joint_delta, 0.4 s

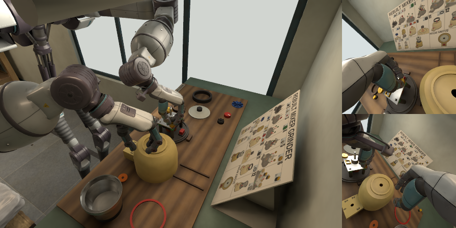R joints 66 46 -40 104 60 -75 10, 744 -216 196, 0 1 -100, 86 51 1, 27, tips 22 34 153, 33 82 155, 9 82 155. L joints 106 20 -105 98 56 -97 125, 724 5 125, 1 1 -100, -71 -70 -1, 3, tips 22 -45 153, 34 -71 154, 8 -67 152. Torso joints 517. Base. Camera 1026 -508 629, -40 67 -62, 87 50 -2

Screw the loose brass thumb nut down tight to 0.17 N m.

R501499500498500500499501t500500500i500500500m500500500 L533600451582416801141502t499501500i500500500m501494504 B500500500
